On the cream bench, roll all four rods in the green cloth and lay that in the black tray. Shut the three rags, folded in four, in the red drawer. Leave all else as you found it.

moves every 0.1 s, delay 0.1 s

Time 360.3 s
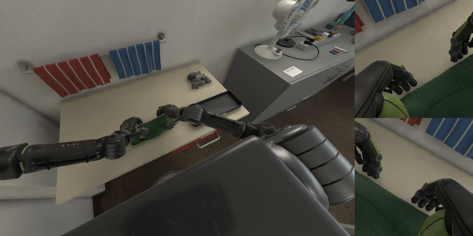C558 R483634333464593499440477577068t515505625i521588625m504589625r488589622l473589609e588606295 L457634319522594525533517407064t516493624i521415625m504415625r487414622l472412609e387565258 E474557

R502503497500500500500 L501503496506500502500
Rt499498500 L500503498
Lt498499501
Rt499496499 Lt498500501
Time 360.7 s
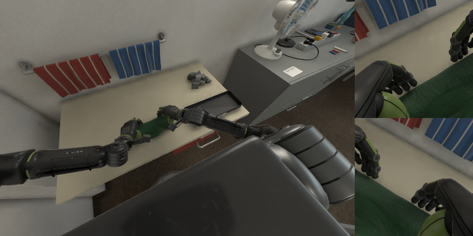C558 R484634332463593501440475576064t516509625i521588625m504589625r488589622l473589609e590606294 L457634318520593532532525409060t516490624i521415625m504415625r487414622l472412610e387568257 E474557

Rt499495499 Lt497501501
Rt499504500i500493500m500494500r500494500l500497500 L499503500501500501500t498494500i500506500m500506500r500506500l500505500
R501501499502500502500t499512500i500487500m500488500r500488500l500490500 L500502498504500502500t499490499i500512500m500512500r500512500l500511500
R502500498505500504500t499513500i500487500m500488500 L501500496507499503500i500512500m500512500r500512500
